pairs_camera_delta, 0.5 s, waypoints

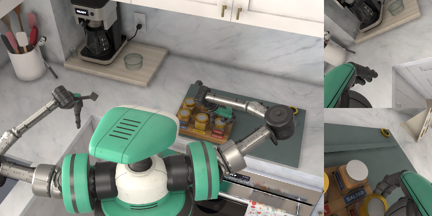R 256 62 1597, 0 71 70, 97 -16 17, 48, tips 16 16 125, 24 79 126, 6 79 125, -10 42 58, -21 41 52. L -332 28 1457, 2 71 70, 11 70 -71, 96, tips 15 12 123, 21 -106 124, 4 -106 125, -13 -107 122, -28 -104 102. Base. Camera 1258, -2 -71 -70

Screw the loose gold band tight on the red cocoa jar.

R: position x=+1 y=+1 z=+1 rotation rx=-0.6 ry=+27.9 rz=+26.6 grip=-17 thumb thumb_x=+3 thumb_y=+29 thumb_z=-8 index index_x=-2 index_y=-15 index_z=-3 middle middle_x=-1 middle_y=-16 middle_z=-4 ring ring_x=-1 ring_y=+0 ring_z=+0 little little_x=+0 little_y=+1 little_z=-1 | L: position x=+1 y=+0 z=+0 rotation rx=+0.0 ry=+0.1 rz=+0.0 | base forward=+0 left=+0 turn_left=+0.0
